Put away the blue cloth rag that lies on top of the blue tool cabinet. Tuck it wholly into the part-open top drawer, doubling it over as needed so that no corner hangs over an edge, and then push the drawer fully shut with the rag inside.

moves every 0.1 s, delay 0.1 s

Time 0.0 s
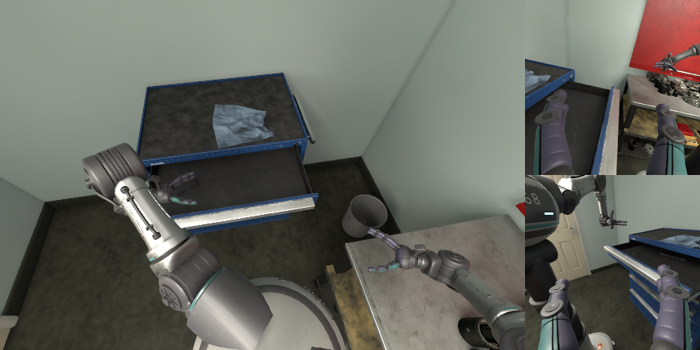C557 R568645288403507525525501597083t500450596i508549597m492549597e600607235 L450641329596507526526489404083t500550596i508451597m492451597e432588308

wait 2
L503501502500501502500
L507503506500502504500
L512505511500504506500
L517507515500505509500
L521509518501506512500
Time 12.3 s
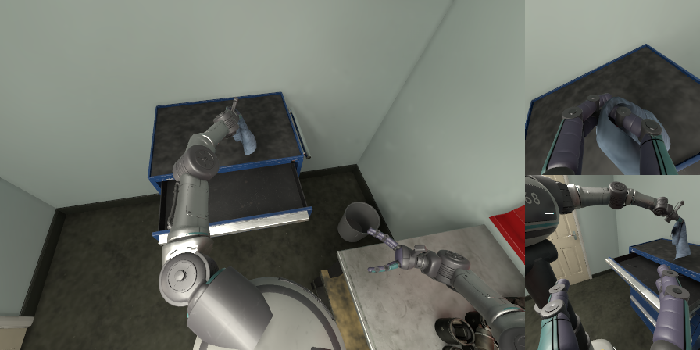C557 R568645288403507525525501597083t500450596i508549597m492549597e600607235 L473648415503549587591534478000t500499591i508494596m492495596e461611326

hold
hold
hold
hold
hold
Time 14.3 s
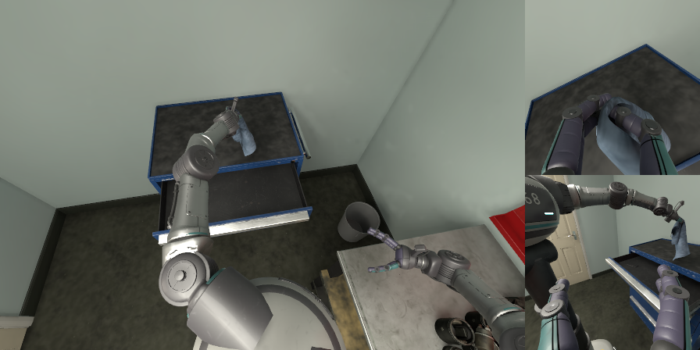C557 R568645288403507525525501597083t500450596i508549597m492549597e600607235 L473648415503549587591534478000t500499591i508494596m492495596e460611326

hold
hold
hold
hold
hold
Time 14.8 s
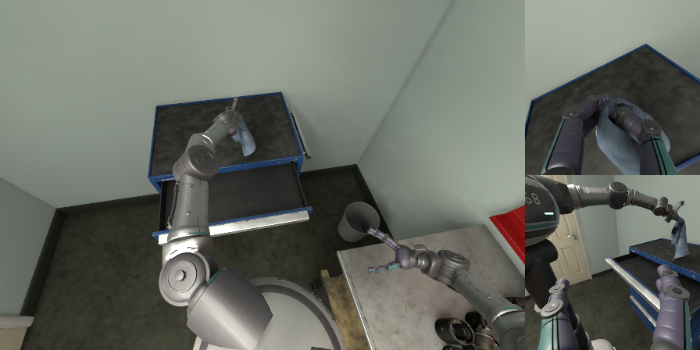C557 R568645288403507525525501597083t500450596i508549597m492549597e600607235 L473648415503549587591534478000t500499591i508494596m492495596e460611326

L501499493498500498500
L503499484497499497500
L504498470496498495500
L506497459494498492500
L508496452493499490500
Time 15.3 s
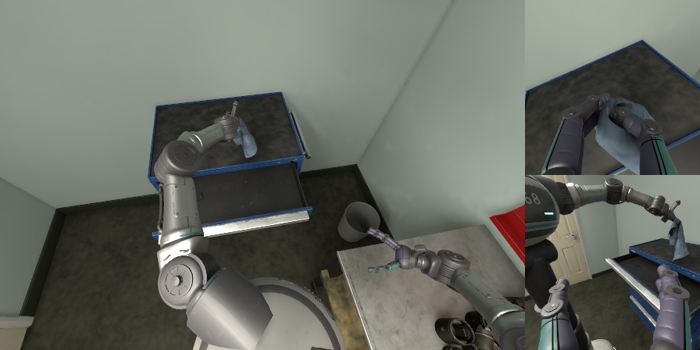C557 R568645288403507525525501597083t500450596i508549597m492549597e600607235 L475647403505555583594525478000t500499591i508494596m492496596e448603322

L510497449493499489500
L510500449493499489500
L510506450492499489500
L509520457493499491500
L507533466495499494500
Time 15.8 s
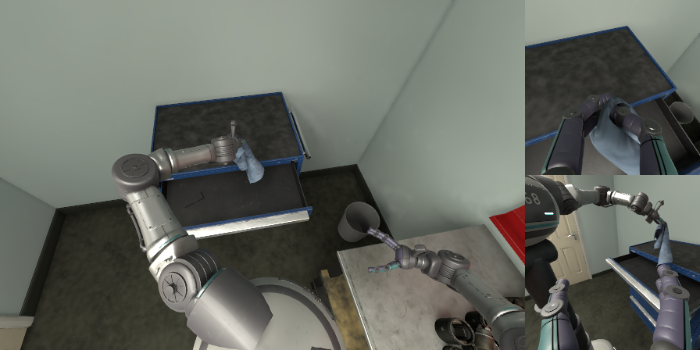C557 R568645288403507525525501597083t500450596i508549597m492549597e600607235 L480650377515563576598503479000t500499591i508494596m492496596e431606313

L504543479
L502549490499500499500
L501552496
L499552498
L496551497
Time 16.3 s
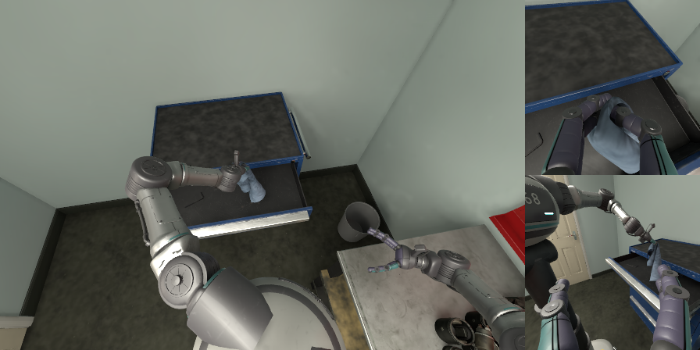C557 R568645288403507525525501597083t500450596i508549597m492549597e600607235 L481674371516564575598500479000t500499591i508494596m492496596e435610317

L493549496
L486546496499496500500
L480541495498491500500
L475536494498489500500
L471533494498488500500
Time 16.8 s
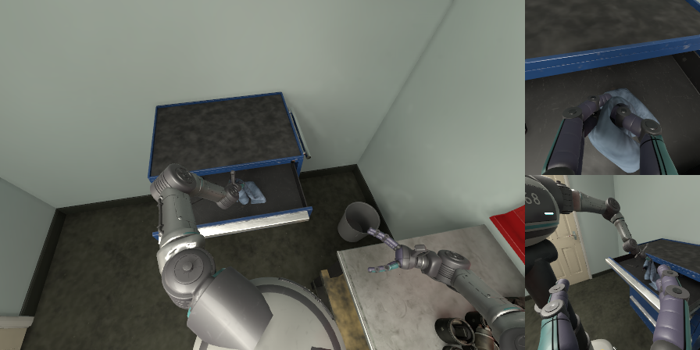C557 R568645288403507525525501597083t500450596i508549597m492549597e600607235 L474700369510566575599500487000t500499591i508494596m492496596e445623320

L469531494498488500500
L468530494498488500500
L469529494498488500500
L470528494498489500500
L475523495499491500500
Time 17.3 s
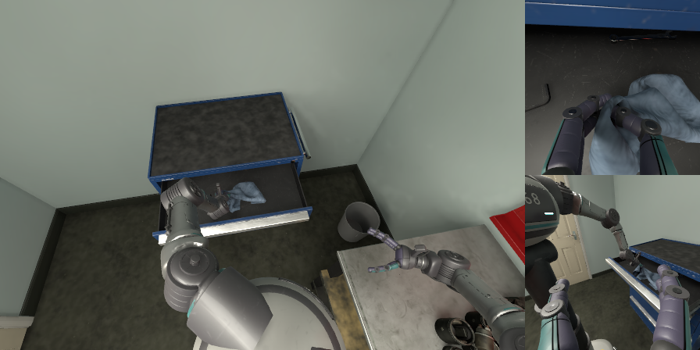C557 R568645288403507525525501597083t500450596i508549597m492549597e600607235 L456717365493569572599499510000t500499591i508494596m492496596e448634318

L481518496499493500500
L487512497499495500500t500502501i500504497m500502498
L492507498499497500500t500517505i500490500m500488501
L496503499t500528505i500480500m500478501
L499501500500499500500t500529504i500478501m500477501
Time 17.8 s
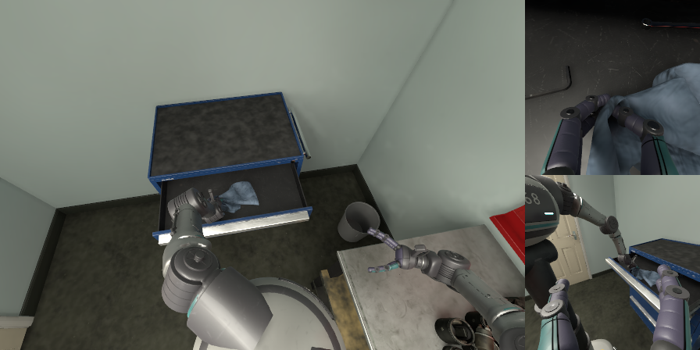C557 R568645288403507525525501597083t500450596i508549597m492549597e600607235 L448725363486570570598499520004t500506594i508491596m492491596e450642315

Lt500517501i500485500m500485500
Li500493500
Lm500498500
L500495499
L500490498
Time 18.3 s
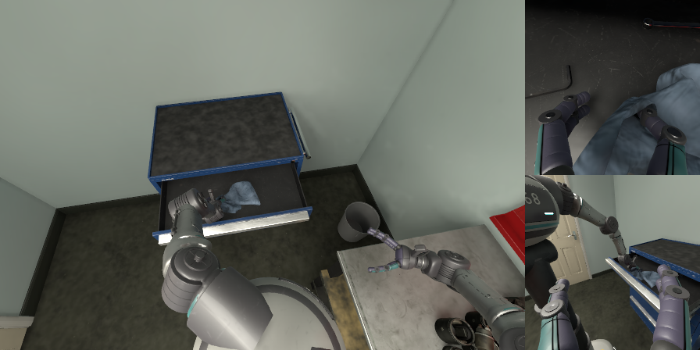C557 R568645288403507525525501597083t500450596i508549597m492549597e600607235 L448725363485570570598500521044t500528596i508473597m492472597e450643314

L500481498
L500472496e478474504
L502466494
L504462492
L509463487501502500500
